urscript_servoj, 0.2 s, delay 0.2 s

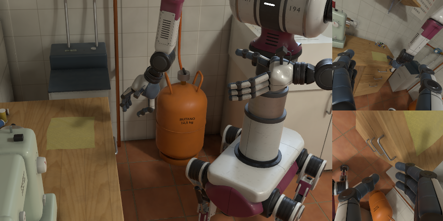R joints 120 -7 -4 117 75 19 3, 443 -336 225, 13 -42 -90, 25 -87 44, 32, tips 0 -26 144, 23 24 146, 0 24 146, -23 24 146. L joints 121 52 37 126 77 -26 -59, 471 50 496, 31 -94 -14, -86 -34 38, 126, tips 0 76 145, 23 -74 147, 0 -74 147, -23 -74 147. Torso joints 255. Camera 1453 472 984, -72 -48 -51, -57 82 3
servoj([2.0898, -0.1235, -0.0772, 2.0402, 1.3066, 0.3246, 0.0603]) # right
rq_move(190) # right
set_thumb([0.000, -0.026, 0.144]) # right
set_index([0.023, 0.024, 0.146]) # right
set_middle([0.000, 0.024, 0.146]) # right
set_ring([-0.023, 0.024, 0.146]) # right
servoj([2.1099, 0.9052, 0.6443, 2.2042, 1.3397, -0.4603, -1.0236]) # left
rq_move(0) # left
set_thumb([0.000, 0.076, 0.145]) # left
set_index([0.023, -0.074, 0.147]) # left
set_middle([0.000, -0.074, 0.147]) # left
set_ring([-0.023, -0.074, 0.147]) # left
set_torso([0.255])

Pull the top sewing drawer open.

servoj([1.7704, -0.1588, -0.0506, 1.9193, 0.9400, 0.7303, 0.3007]) # right
rq_move(177) # right
set_thumb([0.000, -0.029, 0.145]) # right
set_index([0.023, 0.027, 0.147]) # right
set_middle([0.000, 0.027, 0.147]) # right
set_ring([-0.023, 0.027, 0.147]) # right
servoj([2.1099, 0.9050, 0.6439, 2.2039, 1.3381, -0.4616, -1.0222]) # left
